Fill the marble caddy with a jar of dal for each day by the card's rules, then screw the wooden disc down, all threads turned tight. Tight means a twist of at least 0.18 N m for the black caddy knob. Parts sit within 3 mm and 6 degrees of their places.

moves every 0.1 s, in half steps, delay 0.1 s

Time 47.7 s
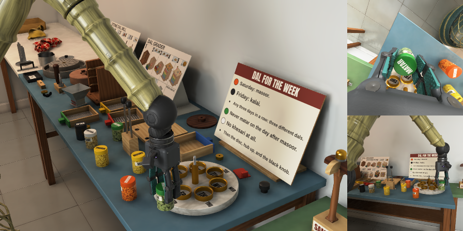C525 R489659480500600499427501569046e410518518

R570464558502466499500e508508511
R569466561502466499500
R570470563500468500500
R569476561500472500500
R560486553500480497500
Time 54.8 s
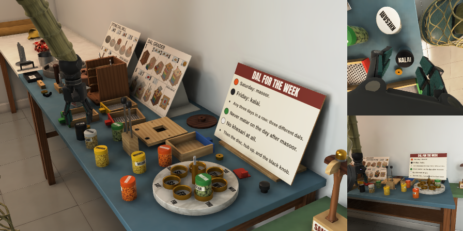C525 R397669619500600500400500504070e370509559

R500530500
R500522500
R500512500
hold
hold
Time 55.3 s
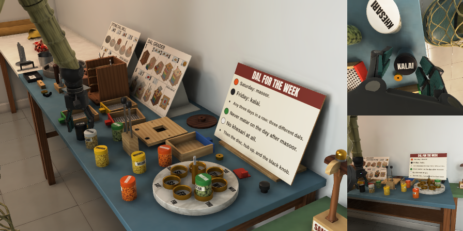C525 R398676619500600500400500504070e373513565

hold
R500500500500500500471
hold
hold
hold
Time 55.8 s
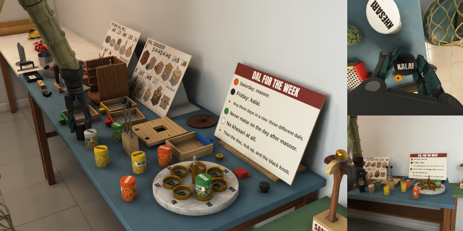C525 R398676619500600500400500504046e373513565

hold
hold
R498486501
R500466500
R503438493
R507414483500502500500
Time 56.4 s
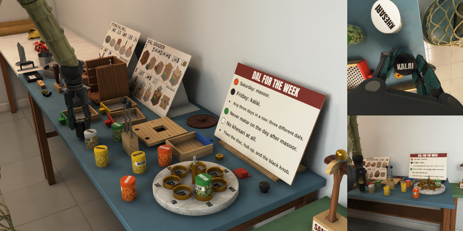C525 R398671619500600500400500504046e372511562

R516408464500508500500
R526422444498516501500
R536442424498522501500
R543466412498526501500
R549482408500530500500
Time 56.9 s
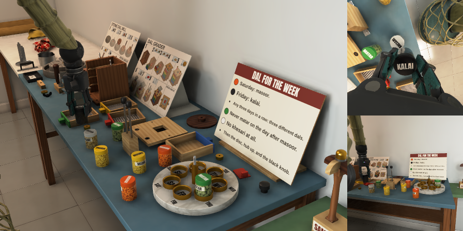C525 R404651605500600501401500517046e366501541

R553490407500532500500
R556496407497532500500
R561496411497532500500
R566496415499532498500
R569498418499532498500
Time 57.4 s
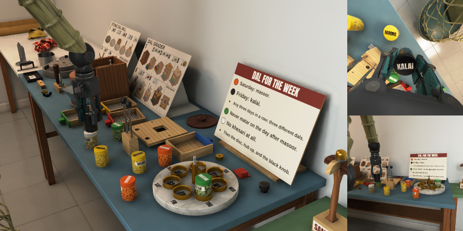C525 R420649580499600501410499544046e367498525

R572498418497532500500
R574496422497530500500
R577496422499530498500
R578496424498532497500
R579496425496532498500
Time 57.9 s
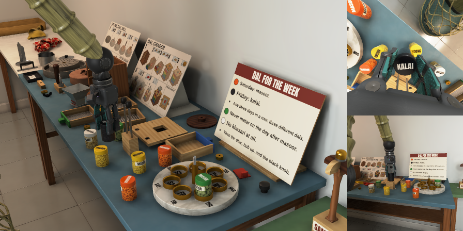C525 R439648559499600501427499568046e373498516

R580496427497532500500
R583496427499532498500
R583498427499532498500
R581496428499532498500
R581496428499532498500
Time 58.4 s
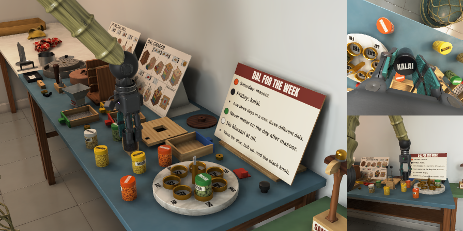C525 R458647541499600501447499585046e381501512

R583496427497530500500
R584496429497532500500
R583496430499530498500
R581498428498528497500
R581502428499524498500
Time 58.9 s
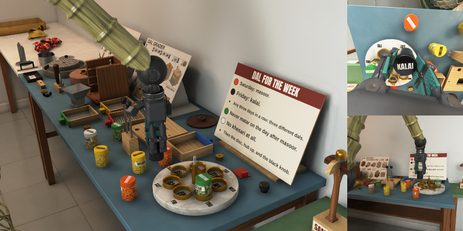C525 R482646519499600501476499597046e393506508

R579508432499516498500
R564516446499508498500
R541520465
R520516483
hold
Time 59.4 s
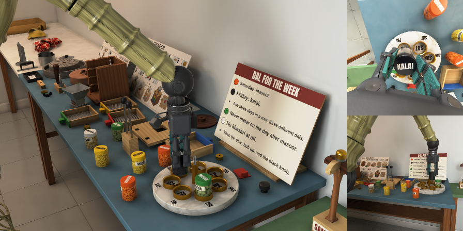C525 R499650505499600500486500599046e405514502

R500500500
hold
hold
R498520501
R498542501
R501560502
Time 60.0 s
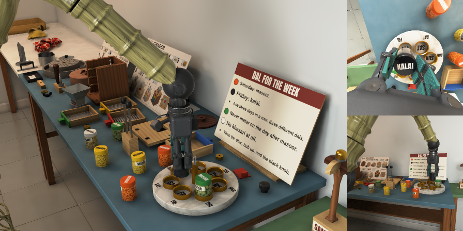C525 R499652504500600500486500599046e407515502

R501562502
R498550501
R498534501
R498524501
R498522501
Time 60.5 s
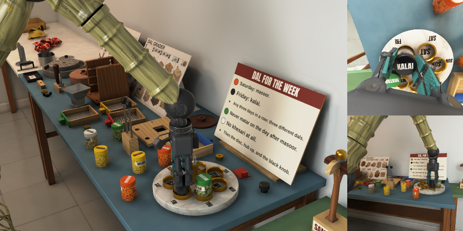C525 R499666505500600500486500599046e415521502

R498514501
hold
hold
R498498501500500500524
hold
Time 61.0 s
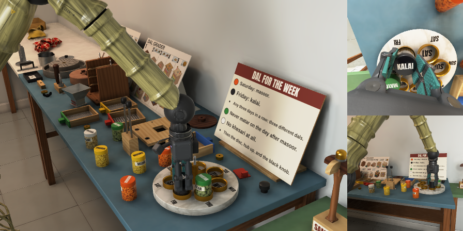C525 R499670505500600500486500599046e417522503

R500498500
hold
R500494500
R498476501
R492454503
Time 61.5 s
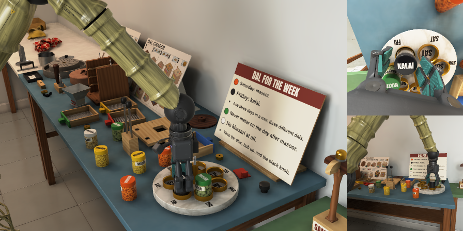C525 R499669505500600500486500599070e417522502

R469438508500506500500
R442436512499514498500
R417456516500520500500
R404484518500524500500
R401508520498528501500
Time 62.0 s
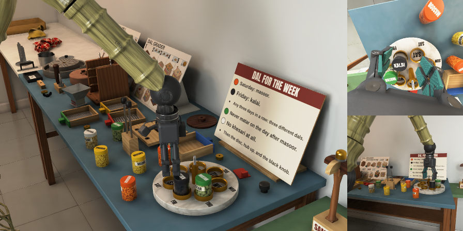C525 R488656507501600500495500600070e403512506

R401518520500528503500
R402524522501526502500
R410530516500522500500
R434534511498514501500
R461532511
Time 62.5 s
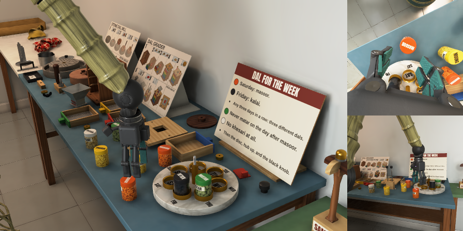C525 R462661512501600500519500598070e390505515

R482520506501500502500
hold
hold
hold
R503516500
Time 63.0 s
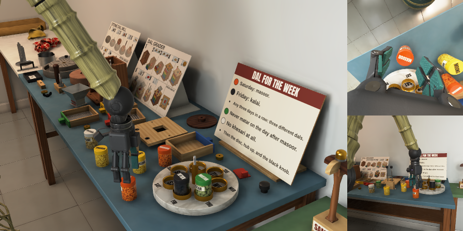C525 R457665513500600500521500598070e391506516

R504532499
R503540500
R501538502
R498530501
R500520500
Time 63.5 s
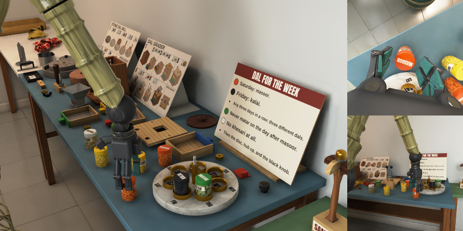C525 R457673513500600500521500598070e398509516

R500510500
hold
hold
hold
R500500500500500500471
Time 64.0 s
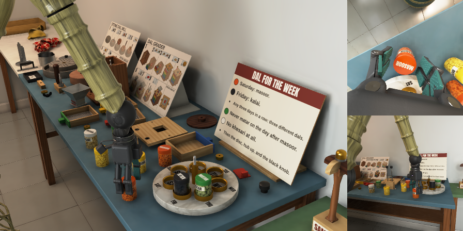C525 R457676513500600500521500598070e400511516

hold
hold
hold
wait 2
R501486502
R506460501
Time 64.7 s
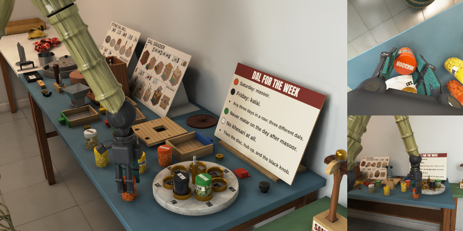C525 R457676513500600500521500598046e401511516

R518438504500506500500
R536430506500516500500
R553436508500526500500
R561446510500534500500
R563456511500536500500
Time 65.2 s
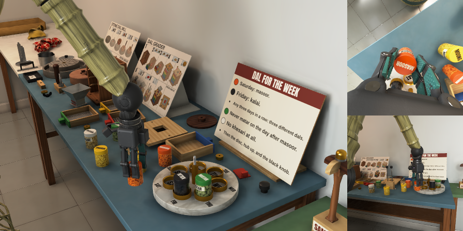C525 R465661514500600500532500595046e392507519

R563458511500536500500
R565462512500536500500
R570468511500536500500
R564478510500528500500
R553496508499516498500
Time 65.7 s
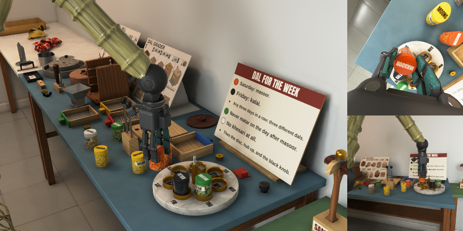C525 R483651517499600500562500579046e395510531

R535506504
R515504504
hold
hold
hold
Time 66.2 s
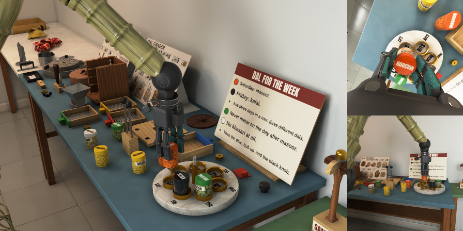C525 R491651518500600500567500574046e400514534

R500520500e512510503
R503542500e527518503
R503558500e536524499
R500562500e538524497
R498550501e530520498
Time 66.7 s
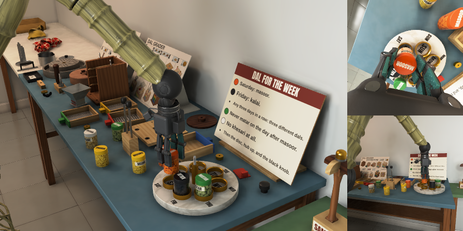C525 R491657519500600500567500574046e405517534

R498534501e520514498
R498526501e516512498
R498522501e513512498
R500516500e509508499
Re504502499
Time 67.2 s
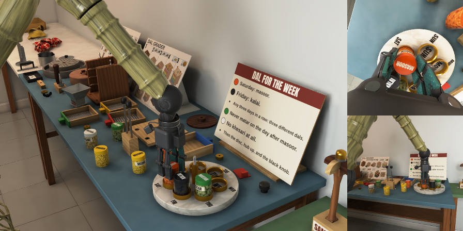C525 R491669519500600500567500574046e411521534

hold
hold
R500500500500500500524
hold
hold
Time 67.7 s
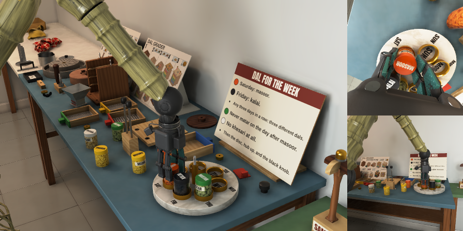C525 R491669519500600500567500574048e411522534

R498498501
R498494501
R498472501
R495452504500498500500
R466446522500492500500
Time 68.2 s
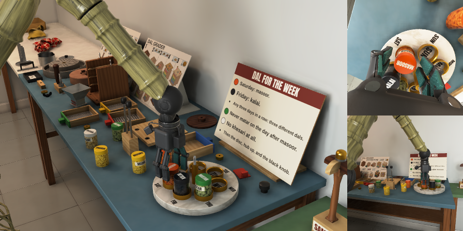C525 R491667519500600500567500574070e410521534

R439456542500484500500
R422476556500474500500
R419494559500468500500
R418504557501464502500
R418502557501462502500
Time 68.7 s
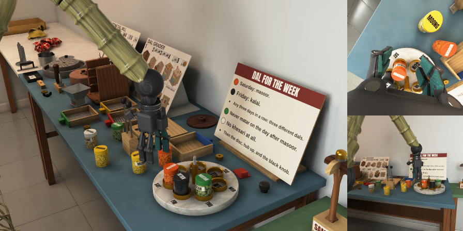C525 R476659530501600500553500585070e394511536

R417500560500462500500
R417502560498462501500
R417504560500462503500
R418504557501462502500
R420502556501464502500
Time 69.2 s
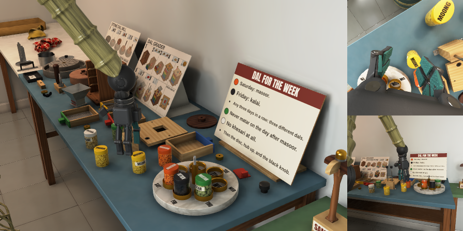C525 R454659546500600499520501598070e381505538

R418504557501464502500
R419510559501468502500
R421516558501472502500
R440522544501484502500
R461524528
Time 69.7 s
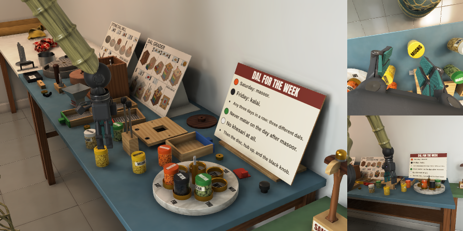C525 R432662561500600499488501599070e370502540

R485518513
hold
hold
R500498500500500500500
R500502500
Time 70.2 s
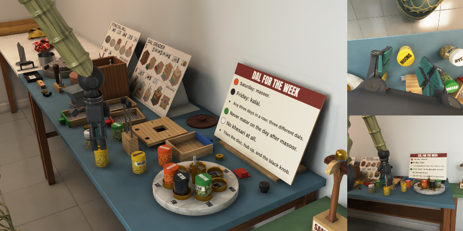C525 R427665565500600500486500599070e370503543

R501516502
R502530503
R502538503
R501538502
R500532500
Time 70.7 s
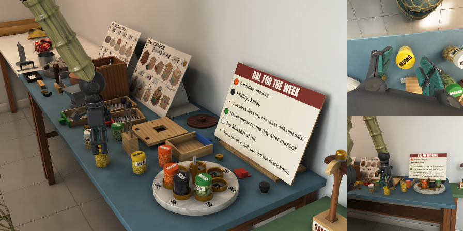C525 R427671565500600500486500599070e376505545

R500522500
R498510501
hold
hold
R500500500
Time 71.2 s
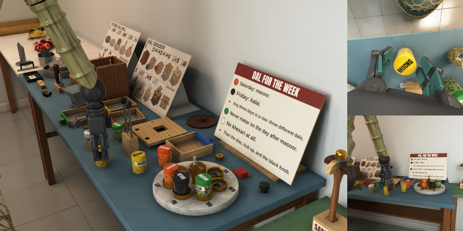C525 R427676565500600500486500599070e380508547

hold
hold
R500500500500500500471
hold
hold
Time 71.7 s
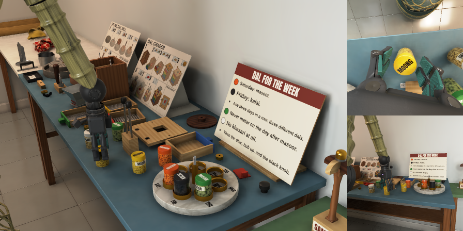C525 R427676565500600500486500599070e381508547

hold
hold
hold
R500486500
R500460500
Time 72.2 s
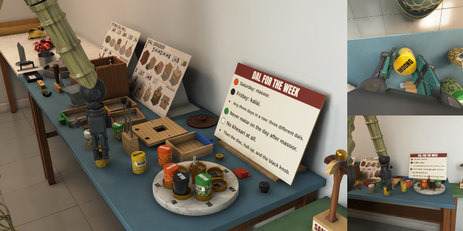C525 R427676565500600500486500599046e381508547

R505432496500498500500
R516410491500494500500e430464462
R539408482500486500500e446470450
R562422473500476500500e483480443
R583442464500470500500e521492440
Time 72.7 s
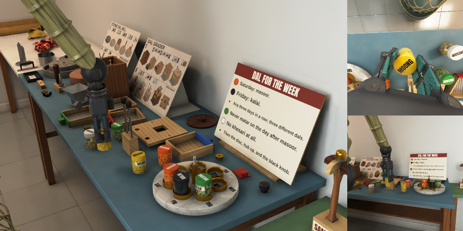C525 R431658563500600500481500598046e367501538

R594466459500470500500
R597482457500470500500
R600490457499468498500
R600492457499468498500
R601492456499468498500
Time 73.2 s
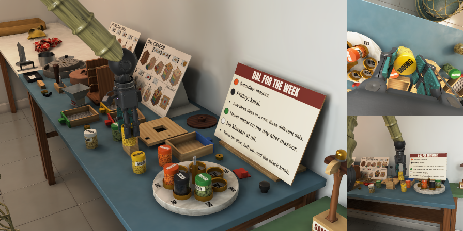C525 R459648551500600500451500587046e380501522

R601494456499470498500
R601494456500470500500
R600496457500470500500
R600502457500474497500
R583512464500484497500
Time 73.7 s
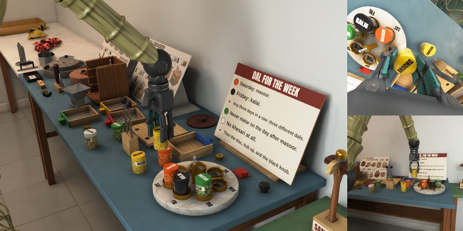C525 R486647538499600500429499571046e399509507

R555520477
R529520489499498498500
hold
hold
hold
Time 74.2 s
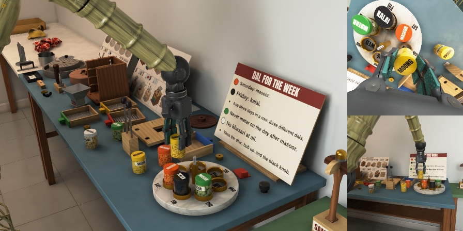C525 R497651533500600500426500567046e409516502

hold
R501520504
R502542506
R501558504
R501560502
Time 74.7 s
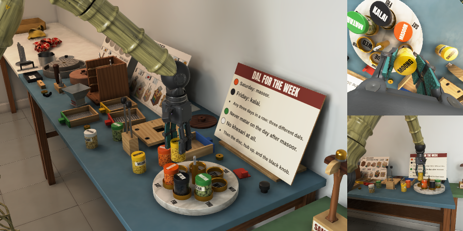C525 R497657534500600500426500567046e411518504

R498550501
R498536501
R497526500
R497522500
R500514500
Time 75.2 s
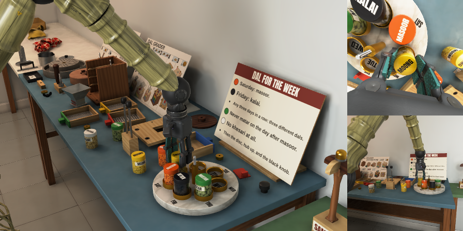C525 R497668534500600500426500567046e417523506

hold
hold
hold
R500498500500500500524
hold
hold
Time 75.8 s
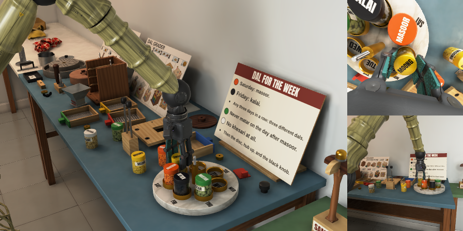C525 R497669534500600500426500567051e418524506

hold
hold
hold
R498488501
R498466501
R497436502
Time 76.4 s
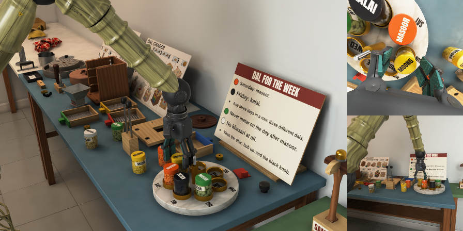C525 R497668534500600500426500567070e418523506

R493408507
R487398517
R478398528500502500500
R466410542500504500500
R455422557500504500500
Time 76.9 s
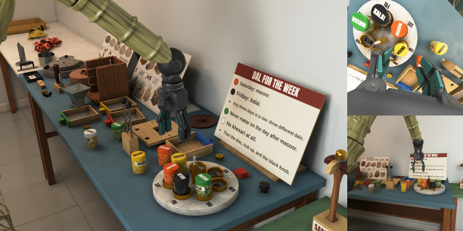C525 R494643539500600500426500568070e405513504

R446440569500504500500
R440456578500504500500
R437470580500504503500
R434476583500504503500
R434476585500504500500
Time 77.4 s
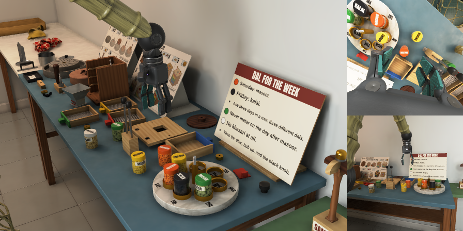C525 R478630558500600500429500570070e389505514

R432476584500504500500
R434476583501504502500
R435478584501504502500
R435478584501504502500
R432476584501504502500
